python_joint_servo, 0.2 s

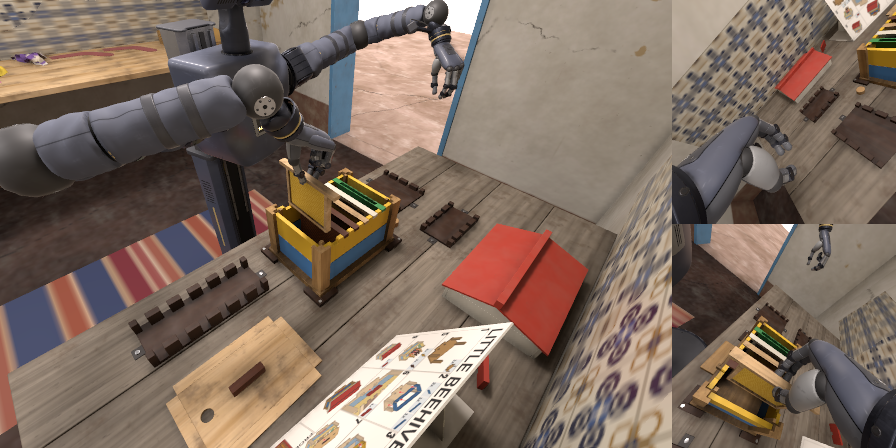R joints -44 107 67 123 126 -67 -24, 385 -215 278, 0 0 -100, 32 95 0, 12, tips 15 32 124, 24 59 125, 6 59 125, -10 42 56, -22 41 51. L joints 126 74 -105 94 110 -72 -14, 520 379 298, 1 0 -100, -82 57 0, 21, tips 15 -29 124, 23 -65 125, 7 -65 125, -10 -40 66, -21 -39 59. Torso joints 631. Base. Camera 667 -678 635, -31 67 -67, 89 45 4
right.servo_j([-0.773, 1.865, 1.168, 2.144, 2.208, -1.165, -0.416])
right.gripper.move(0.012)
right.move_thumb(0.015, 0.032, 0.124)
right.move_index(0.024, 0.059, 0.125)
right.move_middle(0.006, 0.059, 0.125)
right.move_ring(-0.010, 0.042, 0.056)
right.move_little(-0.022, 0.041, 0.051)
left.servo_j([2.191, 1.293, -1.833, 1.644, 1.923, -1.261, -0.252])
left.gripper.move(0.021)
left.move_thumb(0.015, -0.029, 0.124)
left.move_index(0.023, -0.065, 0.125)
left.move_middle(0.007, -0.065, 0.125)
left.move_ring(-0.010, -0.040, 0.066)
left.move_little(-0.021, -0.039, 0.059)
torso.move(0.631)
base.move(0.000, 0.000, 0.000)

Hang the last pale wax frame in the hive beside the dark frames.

right.servo_j([-0.775, 1.863, 1.168, 2.146, 2.204, -1.162, -0.424])
right.gripper.move(0.000)
right.move_thumb(0.016, 0.044, 0.121)
right.move_index(0.023, 0.053, 0.123)
right.move_middle(0.006, 0.052, 0.123)
right.move_little(-0.021, 0.041, 0.051)
left.servo_j([2.192, 1.294, -1.833, 1.645, 1.923, -1.261, -0.251])
